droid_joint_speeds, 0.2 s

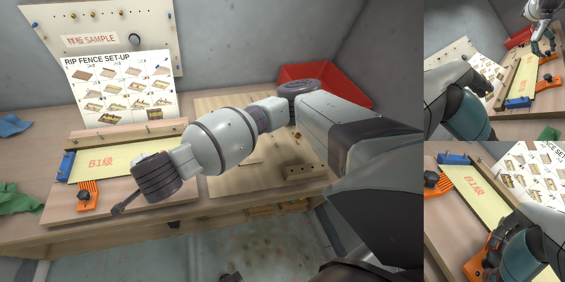R joints 75 34 -91 136 22 -97 89, 453 24 86, 0 -1 -100, 99 14 0, 38, tips 21 29 153, 34 87 154, 9 87 154. L joints 84 77 -74 79 144 -74 -87, 637 513 240, 9 -34 -94, -22 91 -35, 119, tips 21 14 152, 30 -130 154, 6 -130 154. Torso joints 528. Base. Head -27 54. Camera 145 -32 654, 52 -27 -81, -46 -89 0

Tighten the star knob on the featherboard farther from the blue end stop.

[0.42, 0.46, -0.25, -0.07, 0.49, 1.68, -1.66, 0.69, -0.003, 0.005, 0.000, -0.002, -0.008, 0.003, 0.000, -0.006, 0.000, -0.01, -0.02, 0.00, -0.07, 0.02, -0.03, -0.04, 0.00, 0.000, 0.000, 0.000, 0.000, 0.000, 0.000, 0.000, 0.000, 0.000, -0.002, 0.000, 0.000, 0.00, 0.00, 0.00]
